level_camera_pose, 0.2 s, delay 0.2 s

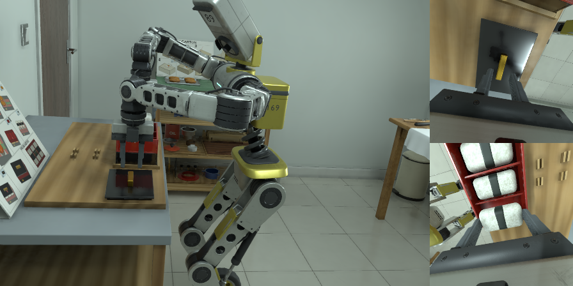R -225 383 1386, 0 100 0, -99 0 -15, 87. L -193 446 1091, 0 100 0, 99 0 17, 36. Base. Camera 537, 3 32 95, 100 -10 0
R444596596500600500401500485087 L452611523500600500599500517036 B500500500

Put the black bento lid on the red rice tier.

R444596596500600500401500485086 L452612523
